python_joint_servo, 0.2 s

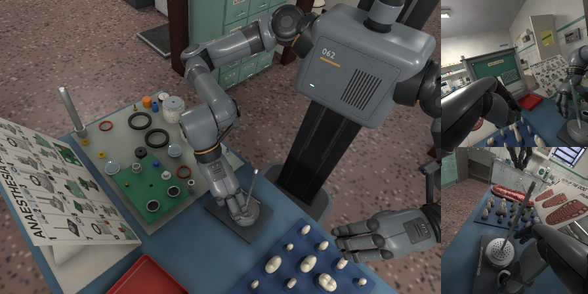R joints 40 51 -36 114 83 -72 1, 519 -68 84, -22 10 -97, 50 87 -3, 96, tips 16 -13 122, 29 106 123, 6 106 125, -13 40 66. L joints 11 42 7 135 66 -67 22, 529 177 235, 23 -53 -82, -84 32 -44, 0, tips 16 -38 124, 24 -49 124, 6 -50 124, -13 -51 121. Torso joints 615. Base. Camera 849 101 723, -53 -35 -77, -62 78 7
right.servo_j([0.707, 0.889, -0.628, 1.988, 1.441, -1.254, 0.009])
right.gripper.move(0.096)
right.move_thumb(0.016, -0.013, 0.122)
right.move_index(0.029, 0.106, 0.123)
right.move_middle(0.006, 0.106, 0.125)
right.move_ring(-0.013, 0.040, 0.066)
left.servo_j([0.188, 0.742, 0.123, 2.364, 1.147, -1.173, 0.383])
left.gripper.move(0.000)
left.move_thumb(0.016, -0.038, 0.124)
left.move_index(0.024, -0.049, 0.124)
left.move_middle(0.006, -0.050, 0.124)
left.move_ring(-0.013, -0.051, 0.121)
torso.move(0.615)
base.move(0.000, 0.000, 0.000)

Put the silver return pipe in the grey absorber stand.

right.servo_j([0.722, 0.905, -0.604, 1.998, 1.465, -1.275, 0.026])
right.move_thumb(0.016, -0.008, 0.124)
right.move_index(0.028, 0.096, 0.125)
right.move_middle(0.006, 0.101, 0.125)
left.move_thumb(0.016, -0.041, 0.123)
left.move_index(0.024, -0.051, 0.124)
left.move_middle(0.006, -0.050, 0.123)
left.move_ring(-0.013, -0.052, 0.121)
